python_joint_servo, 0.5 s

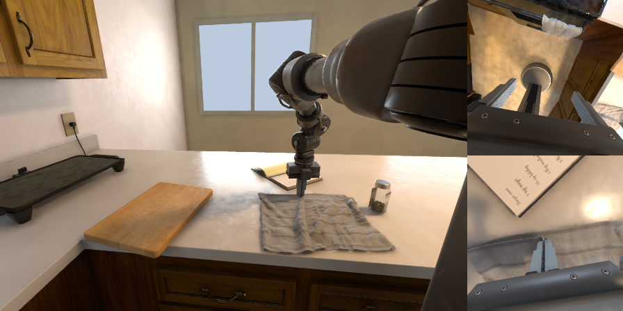R joints 100 74 125 63 47 18 29, 66 -837 24, 0 -6 -100, -100 -10 1, 3. L joints 149 -11 -128 91 -33 56 -158, 455 -45 405, 0 0 -100, 0 -100 0, 110. Torso joints 867. Camera 249 -50 432, 9 -95 -31, -100 -8 -2
right.servo_j([1.741, 1.299, 2.183, 1.108, 0.829, 0.313, 0.505])
right.gripper.move(0.003)
left.servo_j([2.593, -0.195, -2.242, 1.595, -0.573, 0.972, -2.756])
left.gripper.move(0.110)
torso.move(0.867)

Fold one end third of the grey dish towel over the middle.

right.servo_j([1.741, 1.302, 2.183, 1.106, 0.829, 0.314, 0.504])
right.gripper.move(0.019)
